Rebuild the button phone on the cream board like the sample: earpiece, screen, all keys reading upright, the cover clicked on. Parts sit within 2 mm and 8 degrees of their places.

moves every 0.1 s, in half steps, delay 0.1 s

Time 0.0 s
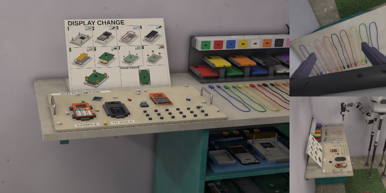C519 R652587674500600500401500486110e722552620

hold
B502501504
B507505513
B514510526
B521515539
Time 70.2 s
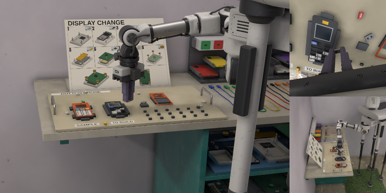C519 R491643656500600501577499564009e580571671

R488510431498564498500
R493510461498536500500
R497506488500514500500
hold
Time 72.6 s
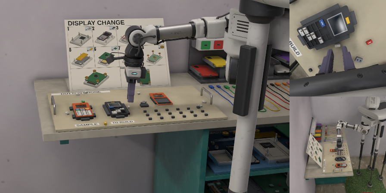C519 R493643660492600500490499599021e586576672

R496510499495502548500
R496510499495504548500
R496508499496504546500
R494508501497502542500
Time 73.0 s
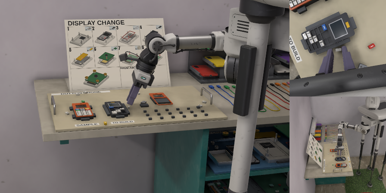C519 R492646660460592497492499600021e604588668

R496506501499502531500
R498504500498502519500
R500508500498500509500
R500514500
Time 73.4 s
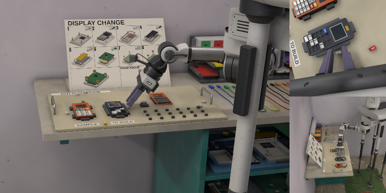C519 R492647660443582497493499600021e616599663

R500512500
R500508500500500500488
hold
hold
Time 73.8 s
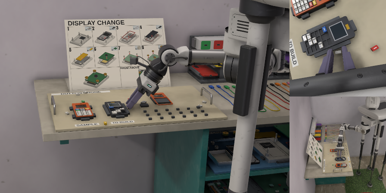C519 R492649660442582496493499600021e616601662

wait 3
R500500500500500500495
hold
hold
R500494500
R502486500502500498500
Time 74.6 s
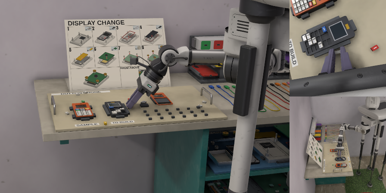C519 R492649660442582496493499600014e616601662

R502482500502494491500
R503484497502488483500
R505492497503480470500
R508498498506474462500
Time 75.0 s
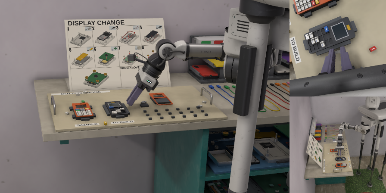C519 R492646660450586495487499599014e614597664

R507502496510468455500
R509502496512466454500e407444525
R509502496516466453500
R512502497518466455500
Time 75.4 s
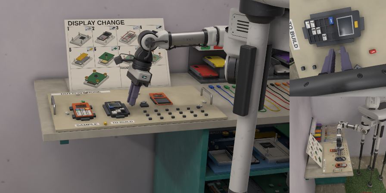C519 R494646659481598493465500594014e598584670

R512502497523466456500
R511502495525466457500
R509502496527466459500
R510504498530466460500
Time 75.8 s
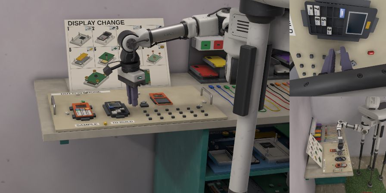C519 R496646658513599509442500582014e579573672

R510506498529470467500
R507510496526474471500
R505508497520480479500
R504502499513486487500
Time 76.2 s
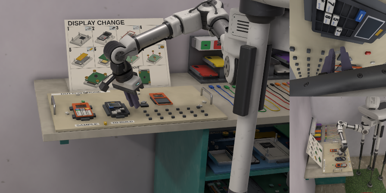C519 R498647658531589533427500568014e562566669

R502500500507492494500
hold
hold
R500500500
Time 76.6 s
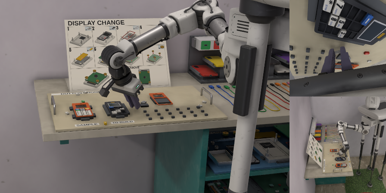C519 R498648658533586539423500564014e557565668

hold
R500504500500500502500
R500510500
hold
R500504500500500500510
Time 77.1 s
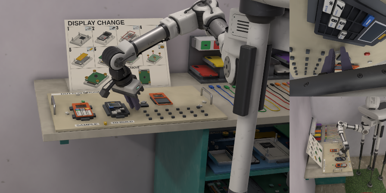C519 R498649658532586539423500564014e557565668

R500502500500500500507
hold
hold
hold
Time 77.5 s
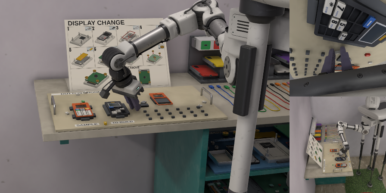C519 R498649658532586539423500564017e557566668

hold
R500500500500500502500
R500498500495500505500
R500496500490500509500
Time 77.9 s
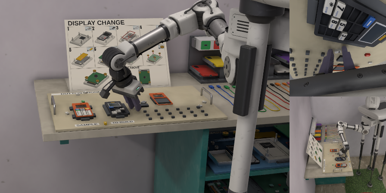C519 R498649658531587539423499564021e557566668

R500496502481500517500
R502496502474502522500
R502494502469500526500
R500494502469500526500
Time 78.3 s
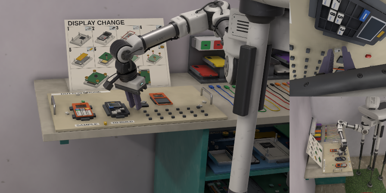C519 R498648658520595525424499565021e568567670

R500496502471500525500
R500498500474500522500
R500500500481500517500
R500500502488500511500
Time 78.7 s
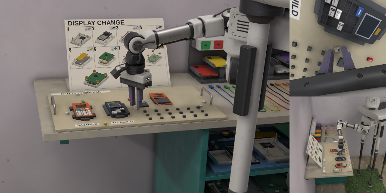C519 R499648658503600505424499565021e584573671

R500500500493500506500
hold
R500500500
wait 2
R500506500
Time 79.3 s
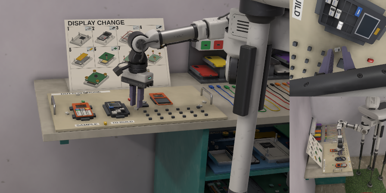C519 R499648658500600501424499565021e588575671

R502510500
R500510500
R500508500
hold
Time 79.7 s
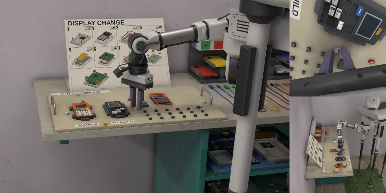C519 R499649658500600501424499565021e588576671

hold
R500500500500500498489
hold
R500500500500500500500
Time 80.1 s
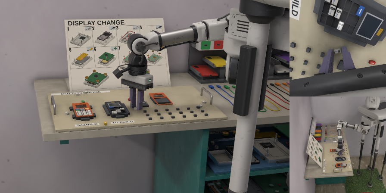C519 R499650658501600501424500565021e587576671

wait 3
R500500500500500500495
hold
hold
R500490500
R498478498500496500500
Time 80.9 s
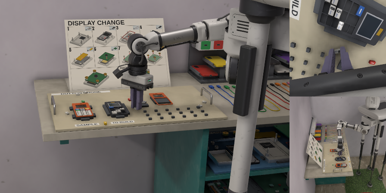C519 R499650658500600501424500565014e587576671

R493472489500482500500
R487472478500462500500
R477480462500436500500
R468486450500414500500
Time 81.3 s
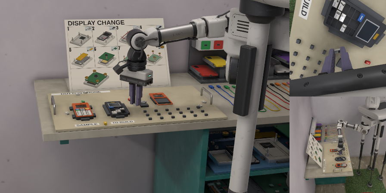C519 R498645656500600501416500554014e586574671

R465498444500406500500
R468506450500412500500e451516503
R475512463500434500500e466520504
R484512475500458500500
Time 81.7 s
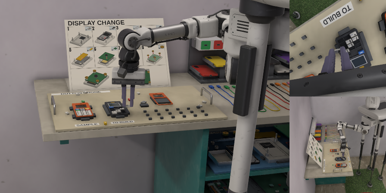C519 R491644645500600501400500494014e577575672

R491508488500480500500
R497502497500492500500
hold
hold
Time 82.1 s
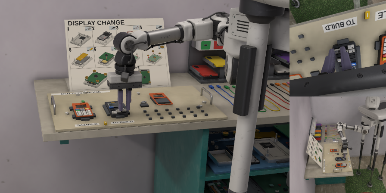C519 R488645642500600501404501474014e573577672

R500506500500502500500
R500510500
R500510500
R500508500
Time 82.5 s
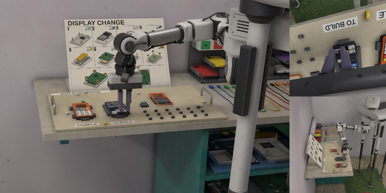C519 R488646642500600501403501474014e573578672

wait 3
R500500500500500500510
R500500500500500500507
hold
hold
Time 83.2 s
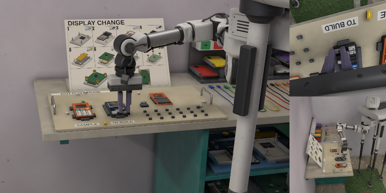C519 R488647642500600501403501474014e573578672

hold
hold
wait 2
R500490500
R498480502
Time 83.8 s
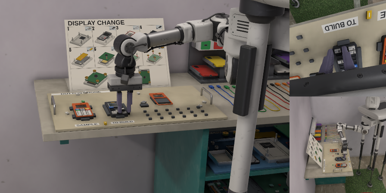C519 R488647642500600501403501474021e573578672

R487474513
R472478531500502500500
R450484552
R434488571500502500500
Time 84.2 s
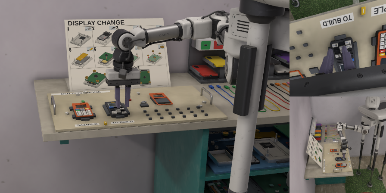C519 R486643645500600501403500475021e572576672

R424494581500502500500
R419498586500504500500
R418500589
R418502589500502502500
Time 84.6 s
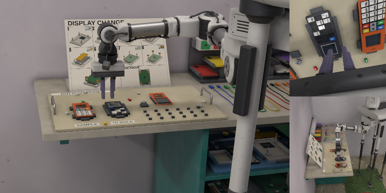C519 R471641661501600500403501477021e561577671

R418502589500504502500
R418502589
R422504581502502500500
R432508571502502500500
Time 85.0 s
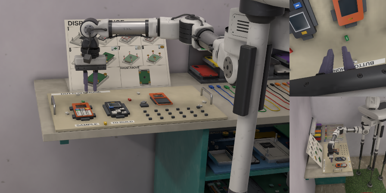C519 R454641680500600500402500479021e543580666

R449508553502502502500
R467508536
R484506518
hold
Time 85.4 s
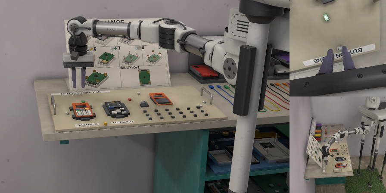C519 R443642691500600500402500480021e527583658

hold
hold
R500512500
R500524500
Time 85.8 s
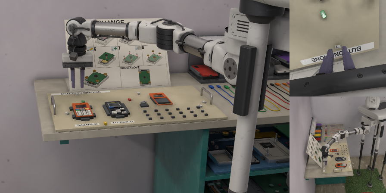C519 R442642692500600500402500480021e526583658

R500530500
R500526500
R500518500
R500512500
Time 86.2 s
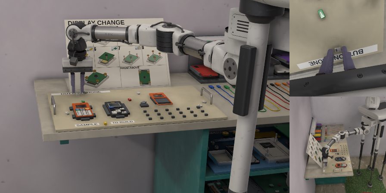C519 R442647692500600501402500480021e526586658

R500506500
hold
R500500500500502500488
hold
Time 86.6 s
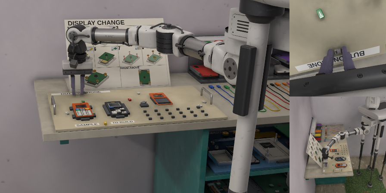C519 R442649692500600501402500480021e526586658

R500500500500500500500
hold
hold
hold
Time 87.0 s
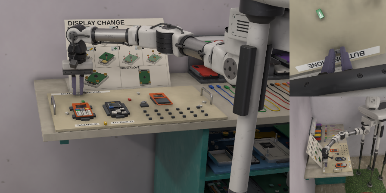C519 R442649692500600501402500480014e526586658

R500488500
R500478500500502500500
R508472492500518500500
R520474481500540500500
R536478467500568500500
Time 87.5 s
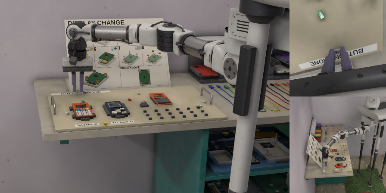C519 R443645691500600501401500485014e527584658

R547484454500590500500
R555492446500604498500
R557498444498612498500
R558500441498616500500
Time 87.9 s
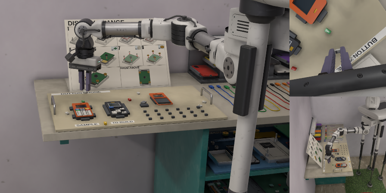C519 R452642683500600502410499543014e541580665

R558500441500616500500
R558500441500614500500
R559500443498614500500
R557500444498616500500e551484509
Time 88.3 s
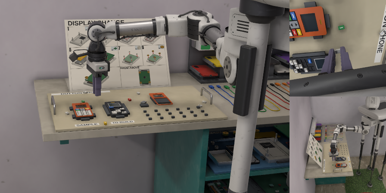C519 R464642670500600502471498596014e554575669

R559500443498616498500
R558500441500616498500
R557500444500614498500
R553504447500606500500
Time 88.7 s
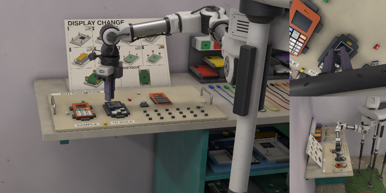C519 R476642659500600502551499586014e565571671

R547508454498594500500
R534512468498570500500
R522512479500546498500
R510508490500522498500
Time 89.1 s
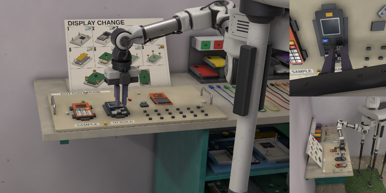C519 R486644649500600501593500536014e572566670

R503504495500508500500
hold
hold
R498504502500498500500
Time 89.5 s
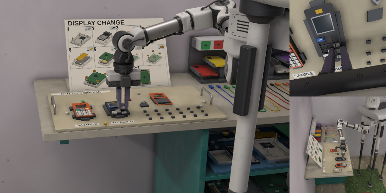C519 R487645648500600501597499526014e572565670

R498508502
R500510500
R500508500
hold
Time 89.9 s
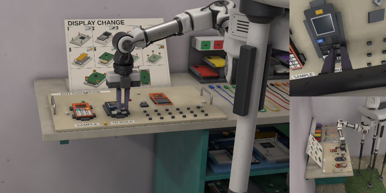C519 R487646648500600501596499527014e572566670

R500502500
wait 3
R500500500500500500510
R500500500500500500507
hold
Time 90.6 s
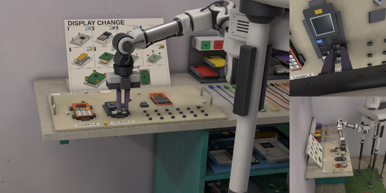C519 R487647648500600501596499527014e572567670

hold
hold
hold
hold
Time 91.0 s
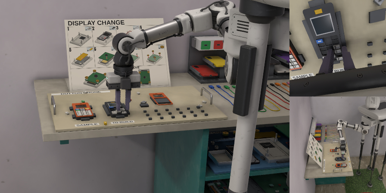C519 R487647648500600501596499527021e572567670

hold
R500490500
R500478502500502500500
R506474519500514500500
R511478540500530500500
R516484568500550500500
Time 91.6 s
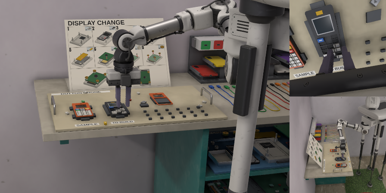C519 R487644649500600501597499523021e573565670

R521488590500566500500
R527494607500578500500e539500499
R528498613500584500500
R528502615500586500500
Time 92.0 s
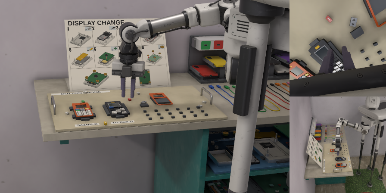C519 R492641667500600501598500479021e580563669

R528502613500584500500
R526502605500578500500
R523504593502568500500
R516506568502550500500
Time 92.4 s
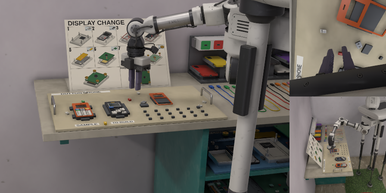C519 R498641690500600500568500427021e584564669

R510508543502532500500
R504506519500516500500
hold
R500500500
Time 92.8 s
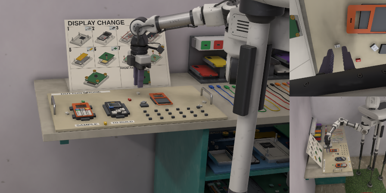C519 R500642701500600501546500411021e583565670

hold
R500502500
R500512500
R500524500
R500528500
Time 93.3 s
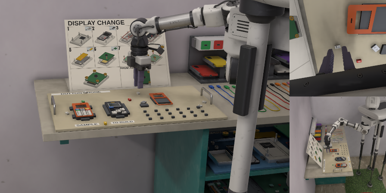C519 R500644701500600501546500411021e583565670

R500526500
R500518500
R500512500
R500506500
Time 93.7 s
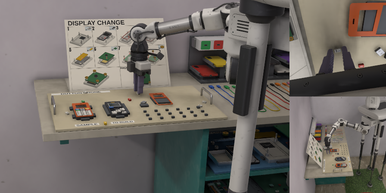C519 R500649701500600501546500411021e583568670

hold
hold
R500500500500500500488
hold
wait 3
